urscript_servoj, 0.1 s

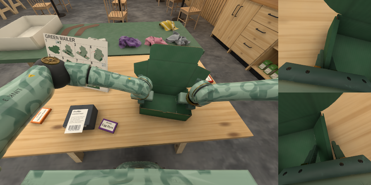R joints 98 54 -119 124 70 -77 116, 448 -250 40, 34 -6 -94, -17 -98 0, 46. L joints 90 8 -110 93 81 -80 109, 487 -21 20, 32 -5 -95, -17 -99 -1, 9. Torso joints 285. Base. Head 0 53. Camera 159 0 531, 60 0 -80, 0 -100 0
servoj([1.7079, 0.9407, -2.0818, 2.1646, 1.2303, -1.3488, 2.0181]) # right
rq_move(148) # right
servoj([1.5778, 0.1352, -1.9240, 1.6227, 1.4202, -1.3880, 1.9063]) # left
rq_move(233) # left
set_torso([0.285])
set_base([0.000, 0.000, 0.0000])
set_head([-0.0006, 0.9316])

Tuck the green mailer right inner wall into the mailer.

servoj([1.7056, 0.9671, -2.0838, 2.1624, 1.2200, -1.3322, 1.9890]) # right
rq_move(241) # right
servoj([1.5554, 0.1298, -1.9397, 1.6126, 1.3670, -1.3741, 1.9255]) # left
rq_move(236) # left
set_torso([0.284])
set_base([0.000, 0.000, -0.0004])
set_head([-0.0031, 0.9300])
